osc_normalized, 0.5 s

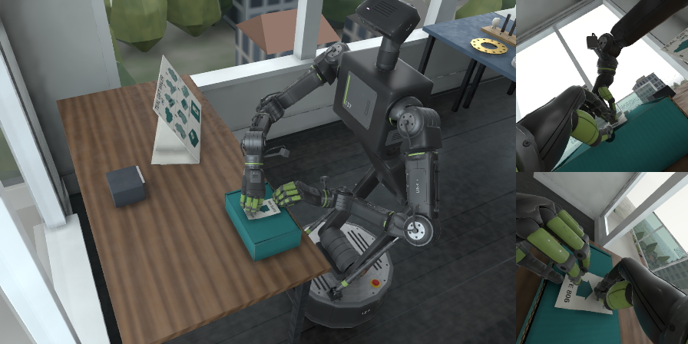R 507 89 94, 10 6 -99, 33 94 9, 0, tips 14 38 124, 21 47 124, 4 49 125, -12 51 122, -27 53 109. L 428 94 107, 88 -22 -42, -41 12 -91, 27, tips 16 -24 124, 21 -66 126, 4 -65 125, -12 -65 122, -28 -68 109. Base. Camera 940 977 1134, -33 -67 -66, -91 41 3

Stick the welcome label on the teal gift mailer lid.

[-0.005, 0.002, 0.002, 0.000, 0.000, 0.000, 1.00, 0.000, 0.000, 0.000, 0.000, 0.000, 0.000, 0.000, 0.000, 0.000, 0.000, 0.000, 0.000, 0.000, 0.000, 0.000, -0.250, 0.055, 0.007, 0.000, 0.000, 0.000, 0.43, 0.003, -0.026, 0.004, 0.000, 0.000, 0.000, 0.000, 0.000, 0.000, 0.000, 0.000, 0.000, 0.000, 0.000, 0.000, 0.000, 0.001, 0.001]
